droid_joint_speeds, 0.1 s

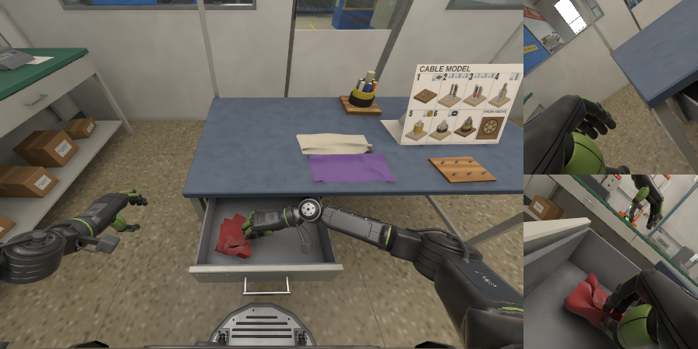R joints 43 33 -78 91 111 -33 -73, 378 34 699, 0 43 -90, -2 90 43, 0, tips 17 45 122, 22 60 126, 4 59 124, -13 54 122, -28 57 109. L joints 0 108 -42 138 -19 -36 121, 374 345 848, 33 -8 -94, -94 0 -33, 51, tips 14 -14 124, 21 -79 126, 4 -80 125, -13 -80 121, -27 -82 110. Torso joints 353. Base. Head 0 48. Camera 100 2 1320, 67 0 -74, 0 -100 0

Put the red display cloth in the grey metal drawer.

[-0.04, 0.09, 0.03, -0.01, 0.20, -0.03, -0.23, 1.00, 0.000, 0.000, 0.000, 0.000, 0.000, 0.000, 0.000, 0.000, 0.000, 0.000, 0.000, 0.000, 0.000, 0.000, 0.000, 0.00, 0.00, 0.00, 0.00, 0.00, 0.00, 0.00, 0.47, 0.000, 0.000, 0.000, 0.000, 0.000, 0.000, 0.000, 0.000, 0.000, 0.000, 0.000, 0.000, 0.000, 0.000, 0.000, 0.001, 0.000, 0.000, 0.00, 0.00, 0.00]
